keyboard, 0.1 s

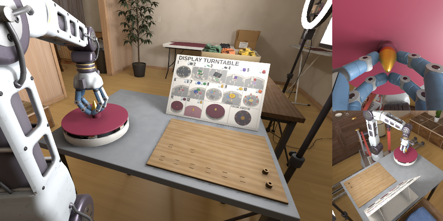R -266 313 560, 0 100 -4, 100 0 0, 22, tips 18 -19 147, 18 20 146, -18 7 143, -18 -7 143. Base. Camera 1168, 2 48 88, 100 -5 0

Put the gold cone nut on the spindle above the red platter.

> a4 f1 w2 e12 x15
